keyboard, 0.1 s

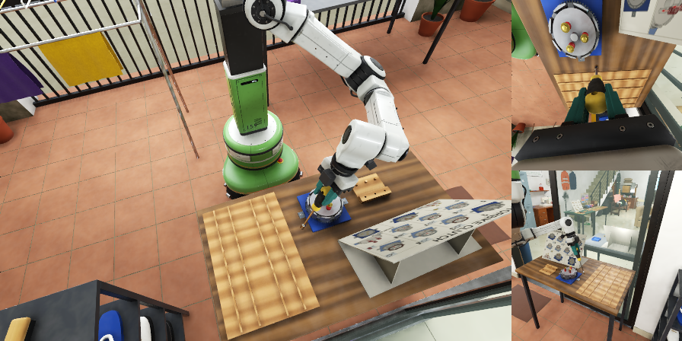R 149 676 358, -27 95 -14, 44 0 -90, 31. Base. Camera 884, -6 83 56, 100 7 0

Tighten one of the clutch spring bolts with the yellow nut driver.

> a8 r13 w4 i1 q10 l1 x10
